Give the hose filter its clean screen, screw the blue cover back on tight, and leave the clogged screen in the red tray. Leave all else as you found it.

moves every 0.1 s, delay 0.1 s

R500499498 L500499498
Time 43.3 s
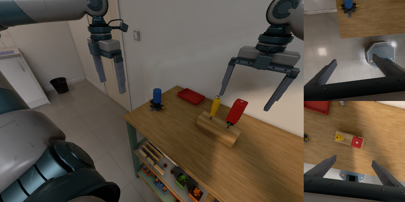C536 R581568345500600500575500434128e616532275 L459564365500600500575500434128e383506329 E542536

B500502500
B501507500
B501515500
B502524500
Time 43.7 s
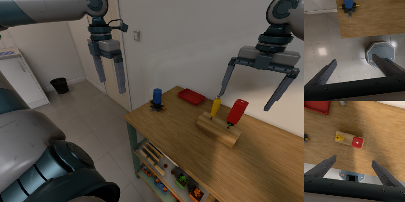C536 R581567346500600500575500434128e615532276 L459564365500600500575500434128e382506330 E542536

B502532500
B503539500
B503545499
B504551499
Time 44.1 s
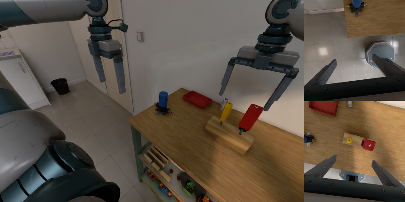C536 R581568346500600500575500434128e616532275 L459564365500600500575500434128e382506329 E542536

B504556499
B504560500
B504563500
B505566500
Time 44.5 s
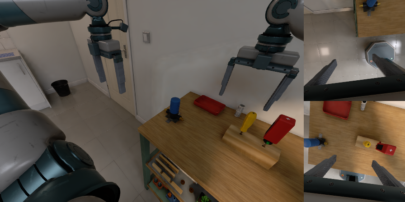C536 R581568346500600500575500434128e616532275 L459564365500600500575500434128e383506329 E542536

B505569499
B505569499
L500499499 B504569499
B505567500
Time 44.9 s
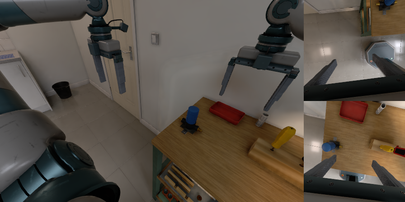C536 R581568345500600500575500434128e616532275 L459564365500600500575500434128e383506329 E542536

B505566500
B505562500
B504558499
B504553499
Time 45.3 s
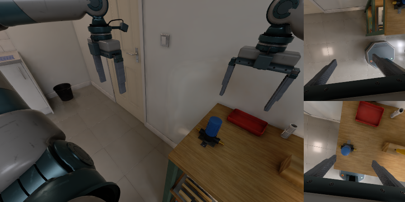C536 R581568345500600500575500434128e619532272 L459564365500600500575500434128e385506326 E542536

B503548500
B503542500
B502535500
B502528500
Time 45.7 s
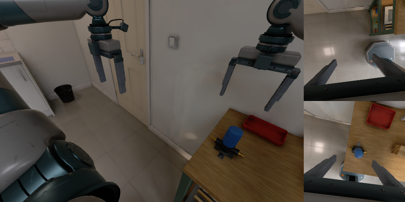C536 R582568345500600500575500434128e617532274 L460564365500600500575500434128e384506328 E542536

B501520500
B501512500
hold
hold
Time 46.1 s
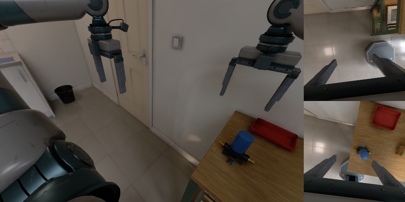C536 R582568345500600500575500434128e617532274 L460564365500600500575500434128e384505328 E542536

hold
hold
hold
hold
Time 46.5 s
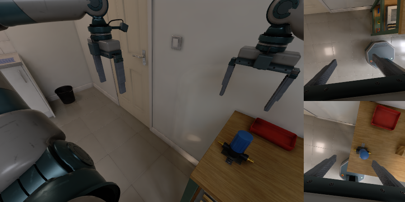C536 R581568345500600500575500434128e616532275 L459564365500600500575500434128e383506329 E542536

hold
hold
hold
E488500
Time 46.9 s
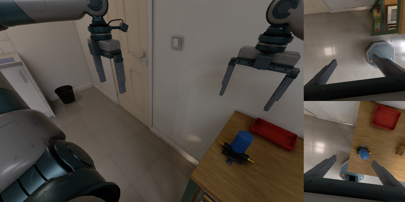C536 R581568345500600500575500434128e616532275 L459564365500600500575500434128e383506329 E542536

E463500
E428500
E395500
E373500
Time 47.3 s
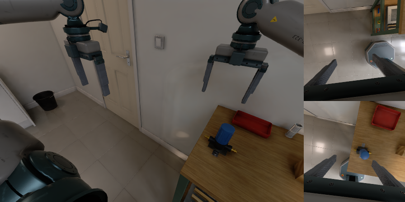C536 R561568357500600500585500448128e608532294 L437564356500600500585500448128e368506308 E532536

E368500
E380500
E409500
E445500
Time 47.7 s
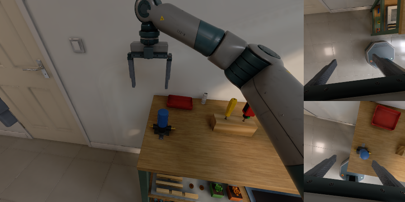C536 R490568371500600500600500498128e562532339 L384564308500600500600500498128e349506231 E502536

hold
hold
hold
hold
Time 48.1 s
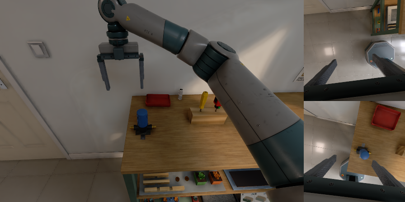C536 R472568368500600500599500511128e547532347 L375564291500600500599500511128e350506210 E494536

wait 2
R503501499500503500460
R506504499500508500460e505497500
R510507498500514500460e514492499
R513510498500519500500e519488498
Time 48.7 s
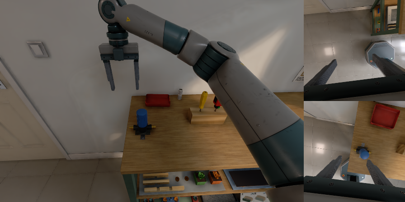C536 R473569368500600500600500504080e549531347 L375564291500600500599500511128e350506210 E494536

R515511498500522500500e522482496
R516513499500523500500e523481495
R517513499500524500500e520487497
R517513499500524501500e520495499
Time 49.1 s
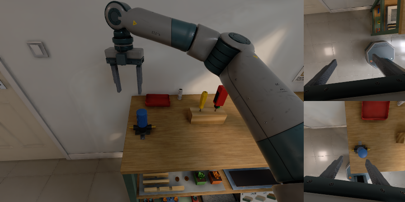C536 R477573368501600500598499478080e557526345 L375564291500600500599500511128e350506210 E494536

R517513499500525501500e518502501
R516513498500525501500
R517514498500525500500
R516514498500524500500
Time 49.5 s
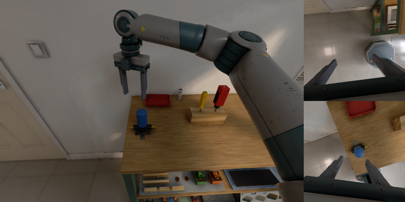C536 R482577368500600500589500455080e562526346 L375564291500600500599500511128e350506210 E494536

R516515499500524500500
R515517498500524500500
R514521498500524500500
R511523498500522500500 L501499499
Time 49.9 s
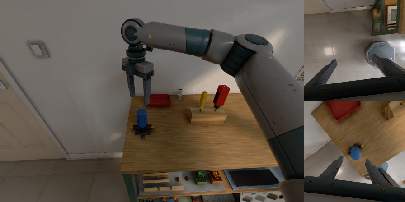C536 R487584368500600500570500429080e569528346 L375564291500600500599500511128e350506210 E494536

R508523499500518500500
R505520499500514500500
R503514499
R502506499500504500500
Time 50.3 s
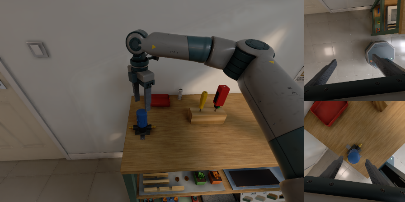C536 R489591367500600500557500418080e571531347 L375564291500600500599500511128e350506210 E494536

R501501499
hold
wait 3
R502499498
R502498498
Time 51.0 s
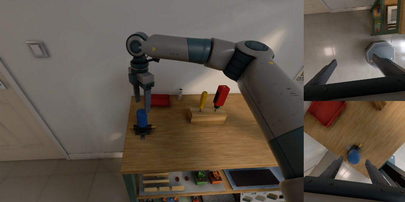C536 R489592367500600500556500417080e571532347 L375564291500600500599500511128e350506210 E494536

hold
hold
hold
R499506499500503500500
R498515499500507500500
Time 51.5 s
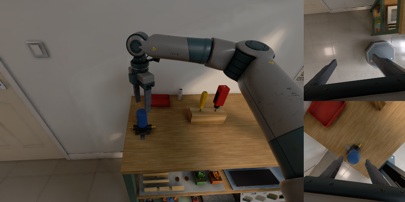C536 R489591367500600500556500417080e571532347 L375564291500600500599500511128e350506210 E494536

R497525499500512500500
R498532499500516501500
R499535499500518501500
R500535499500519501500
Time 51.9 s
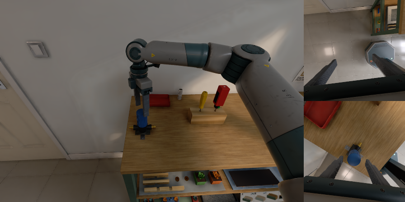C536 R488600367500600500543500410080e571537348 L375564291500600500599500511128e350506210 E494536

R501530499500517500500
R501524499501514500500
R501514499
R501507499500504500500
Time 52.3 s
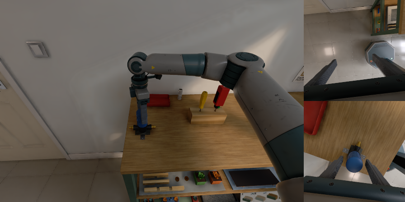C536 R488609367500600500527499404080e571540349 L375564291500600500599500511128e350506210 E494536

hold
hold
hold
R501499499501500500460
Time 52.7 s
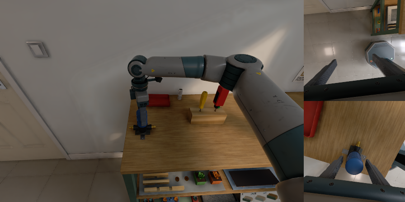C536 R488611367500600499524499403080e571542349 L375564291500600500599500511128e350506210 E494536

R501499499501500500460
R501499499500500500460
R501499499500500500460
R501498499500499500490e498498500
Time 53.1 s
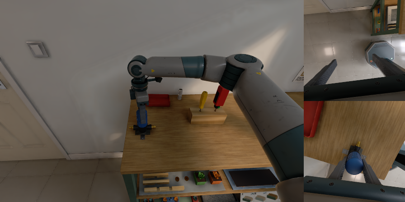C536 R488611367500600500524500403051e571541349 L375564291500600500599500511128e350506210 E494536

R501497499500492500490e498498500
R501495499500481500490
R501495499500463500500
R501494499500446500500
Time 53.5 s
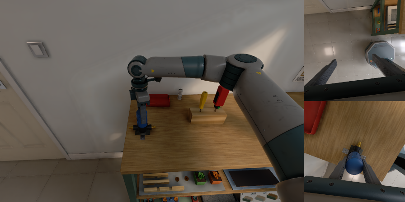C536 R488611367500600500534500406051e571541349 L375564291500600500599500511128e350506210 E494536

R501495499500436500500
R501495499500432500500
R501495498500431500500e497504501
R501495498499431500500
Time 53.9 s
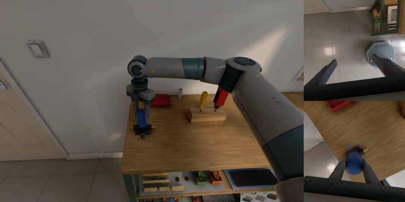C536 R488611367500600500587500451051e571544349 L375564291500600500599500511128e350506210 E494536

R501495498499431500500
R501495498499431500500
R501495498499431500500
R501495498499430500500
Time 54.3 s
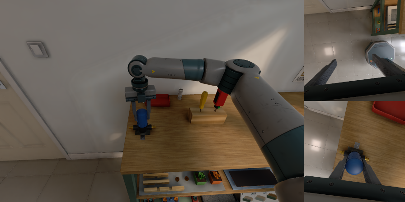C536 R488611367500600500593500537051e571546349 L375564291500600500599500511128e350506209 E494536

R502495498499430500500
R502495498500434499500e498501500
R502495498500453499500
hold
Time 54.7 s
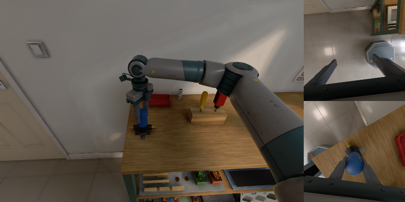C536 R488611367500600500549500587051e571548349 L375564291500600500599500511128e350506209 E494536

R502496499500491499500
hold
hold
hold
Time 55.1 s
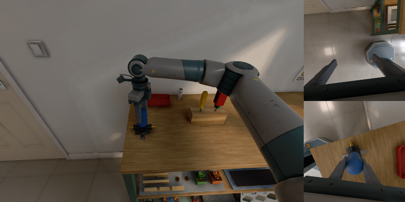C536 R488610367500600500536500593051e571547349 L375563291500600500599500511128e350506210 E494536

R502496499500500499515
R502496499500500499512
hold
hold
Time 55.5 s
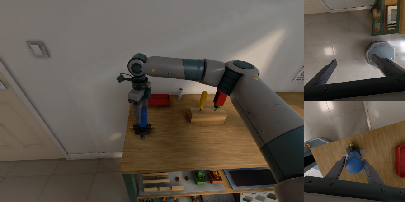C536 R488609367500600500536500593063e571547350 L375563291500600500599500511128e350506210 E494536

R501501499500505500500
R501502499500513500500
R501502498500528500500
R501501499500546500500
